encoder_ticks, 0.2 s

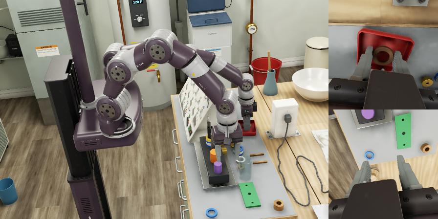R joints 22 23 25 92 1 40 -112, 440 -338 219, 1 1 -100, 100 -1 1, 53. L joints -11 80 10 36 0 53 2, 614 77 42, 3 -1 -100, -17 -99 0, 41. Torso joints 878. Base. Camera 221 -1419 1131, 1 84 -54, 99 -7 -9
2296,2311,2328,3096,2059,2500,773,53,1919,2957,2159,2455,2048,2648,2067,41,878,0,0,2048

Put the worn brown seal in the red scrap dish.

2296,2311,2328,3096,2059,2500,773,53,1919,2980,2155,2441,2048,2641,2067,35,878,0,0,2048
